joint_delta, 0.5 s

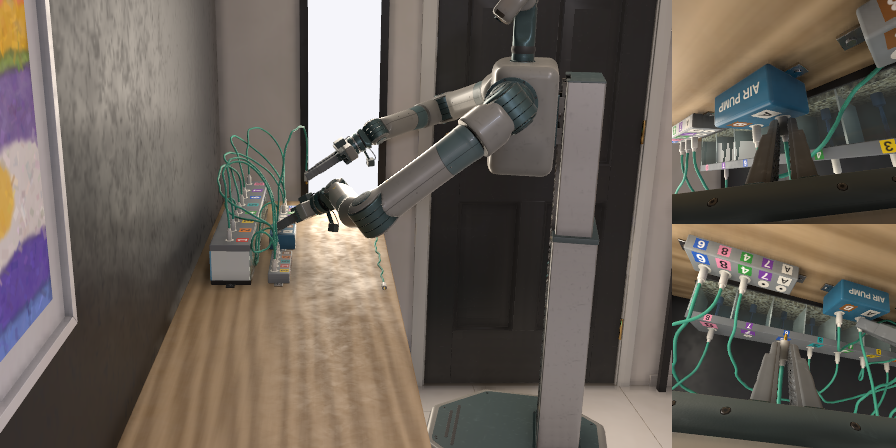R joints 61 55 -80 114 22 -41 58, 717 -215 183, 78 34 -53, -41 91 0, 12. L joints 50 23 -77 94 3 -53 65, 751 3 70, 79 -30 -53, 35 94 0, 12. Torso joints 780. Base. Camera 14 2380 827, 22 -93 -29, -97 -23 1

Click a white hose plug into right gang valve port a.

R433476523479417483549488 L498504501512494492501511 B500500500
